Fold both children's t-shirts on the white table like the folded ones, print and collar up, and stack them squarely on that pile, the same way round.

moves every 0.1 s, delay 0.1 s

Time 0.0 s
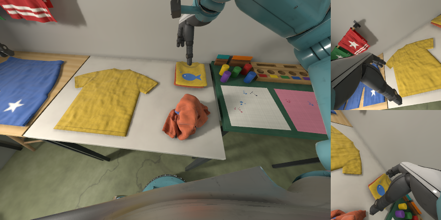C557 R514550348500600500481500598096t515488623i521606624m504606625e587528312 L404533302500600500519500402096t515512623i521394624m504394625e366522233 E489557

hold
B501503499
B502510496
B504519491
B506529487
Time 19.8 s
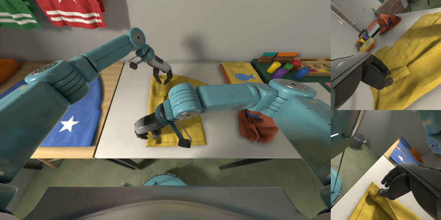C557 R482599287500600500400500500013t515532624i521560625m504561625e578558300 L493599360500600500400500500012t515467624i521441625m504439625e430548304 E500557

R498516500t500506499i500497500m500498500 L497516499
R499515500t499496502i500504502m500502501 L498515499
R500513500 L499512499
R500508500i500503500 L500507499
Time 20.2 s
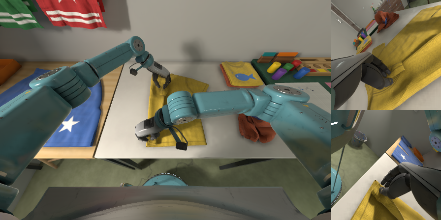C557 R482606287500600500400500500009t515535624i521559625m504559625e577562298 L492606359500600500400500500013t515467624i521439626m504439625e430552303 E500557

Rm500501500 L500503500
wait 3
Rt501499500
Rt501497500i500503501m500503500 Lt500503500i501497499m500497500
R502500500t501490500i500508501m500508500 L502500500t500509500i501490499m500490500
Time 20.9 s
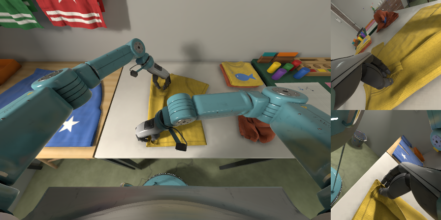C557 R481607287500600500400500500013t515533625i521561625m504561625e577563298 L492607359500600500400500500013t515467624i521439626m504439625e430553303 E500557

R503501500t500484499i500513500m500513500 L503500500t500514500i500485499m500483499
R504501500t500483500i500517500m500516500 L503501500t500517500i500483500m500478499
R504501500t500484500i500517500m500517500 L503501500t500518500i500483501m500477499
R503501500i500512500 L503501500t500519500i500483500m500483500
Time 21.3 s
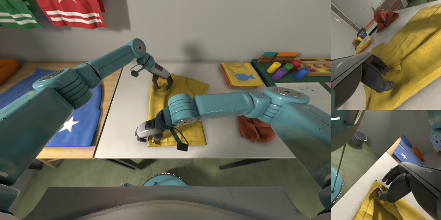C557 R483607287500600500400500500039t515519624i521573626m504573625e578563297 L493607359500600500400500500040t515479624i521426625m504424624e431553303 E500557

R503501500t500494500 L503500501i500488500m500490501
R504501500 L503501501
R504501500 L504501500m500500501
R504501500 L504501499
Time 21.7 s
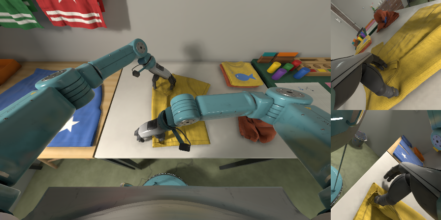C557 R484608287500600500400500500060t515510624i521585626m504585625e580563297 L494607359500600500400500500074t515497624i521409625m504407625e432553303 E500557

R503501500 L503501500m500501500
R503501500 L503501500
R504501500 L503501500i500499500
R504501500 L503501500
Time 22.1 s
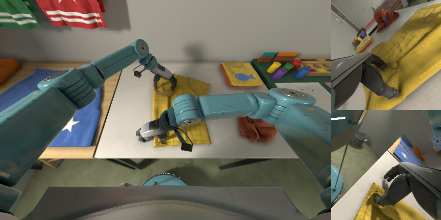C557 R485608287500600500400500500061t515509624i521585626m504585625e581563296 L496608359500600500400500500075t515498624i521409625m504408625e434553303 E500557

R504501500t500499500 L504501500
R503501500 L504501500i499498500
R503500500 L504500500
Rt500499500 L503500500
